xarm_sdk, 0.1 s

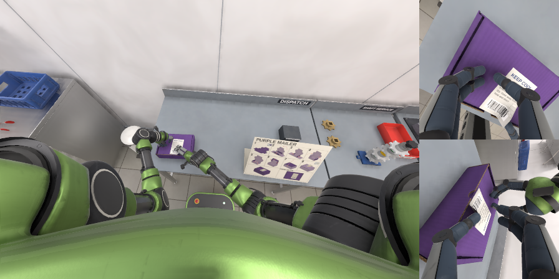R 413 224 123, 48 79 -38, 20 33 92, 29, tips 0 -24 145, 12 23 147, -12 23 147. L 479 320 98, 18 0 -98, 49 -86 9, 14, tips 0 16 146, 12 -15 146, -12 -15 147. Base. Camera 93 4 962, 44 3 -90, 7 -100 0
right.set_servo_cartesian([412.6, 223.6, 123.4, 112.6, 0.1, 149.0])
right.set_gripper_position(199)
right.move_thumb(0.0, -23.9, 145.2)
right.move_index(11.5, 22.7, 146.6)
right.move_middle(-11.5, 22.7, 146.6)
left.set_servo_cartesian([478.6, 320.3, 97.9, 174.7, -8.7, 30.6])
left.set_gripper_position(95)
left.move_thumb(0.0, 16.4, 145.8)
left.move_index(11.5, -14.9, 146.4)
left.move_middle(-11.5, -14.7, 146.5)
base.move(0.0, 0.0, 0.0)

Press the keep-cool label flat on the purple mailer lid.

right.set_servo_cartesian([414.6, 227.0, 121.8, 119.2, 0.1, 152.5])
right.set_gripper_position(196)
right.move_thumb(0.0, -23.4, 145.3)
right.move_index(11.5, 22.8, 146.6)
right.move_middle(-11.5, 22.8, 146.6)
left.set_servo_cartesian([477.4, 320.2, 91.9, 174.5, -8.6, 30.6])
left.set_gripper_position(137)
left.move_thumb(0.0, 16.1, 145.7)
left.move_index(11.5, -14.7, 146.3)
left.move_middle(-11.5, -28.5, 150.6)
base.move(0.0, 0.1, 0.0)
